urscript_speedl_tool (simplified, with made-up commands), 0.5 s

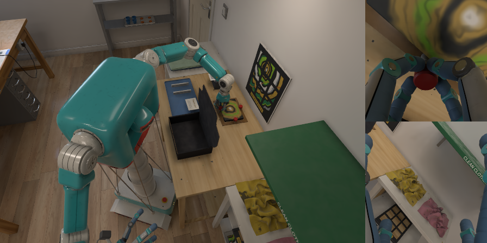R -84 672 117, 78 10 62, 62 5 -79, 126, tips 0 -73 123, 72 0 123, 0 72 123, -72 0 123. L 253 1006 916, 0 100 -1, 98 0 18, 19, tips 0 10 123, 11 0 123, 0 -22 123, -21 0 123. Base. Camera 1058, 0 78 62, 100 0 0

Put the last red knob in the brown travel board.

right: speedl(in_tool([0.000, 0.000, 0.000, 0.00, 0.00, 0.00]), a=5)
right: rq_move(0)
right: set_thumb([0.000, 0.000, 0.000])
right: set_index([0.000, 0.000, 0.000])
right: set_middle([0.000, 0.000, 0.000])
right: set_ring([0.000, 0.000, 0.000])
left: speedl(in_tool([0.000, 0.000, 0.037, 0.00, 0.00, 0.00]), a=5)
left: rq_move(246)
left: set_thumb([0.000, 0.002, 0.001])
left: set_index([0.000, 0.000, 0.000])
left: set_middle([0.000, 0.000, 0.000])
left: set_ring([0.000, 0.000, 0.000])
set_base([0.000, 0.000, 0.000])
